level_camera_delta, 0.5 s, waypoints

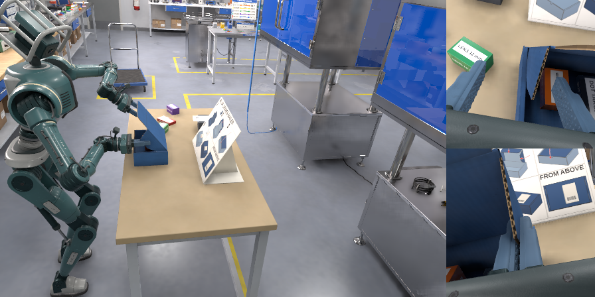R -302 743 1357, 98 -3 21, 21 1 -98, 2. L -382 697 1591, 80 58 16, 15 6 -99, 76. Base. Camera 1686, 4 48 87, 100 -7 0

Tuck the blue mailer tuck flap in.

R500502500500500501498 L532437543517541564500 B500500500
